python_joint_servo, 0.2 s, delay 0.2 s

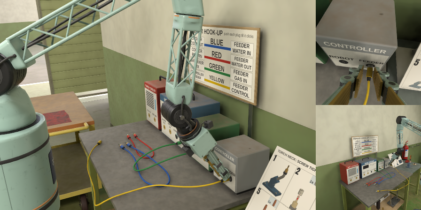R joints 20 60 129 -16 -42 -5, 739 -187 95, 55 0 -83, 0 -100 0, 28. Torso joints 349. Camera 117 -1075 726, 37 88 -31, 92 -40 -5
arm.servo_j([0.341, 1.039, 2.259, -0.274, -0.735, -0.085])
arm.gripper.move(0.028)
torso.move(0.349)

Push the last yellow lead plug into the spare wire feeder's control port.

arm.servo_j([0.205, 0.979, 2.345, -0.201, -0.754, -0.072])
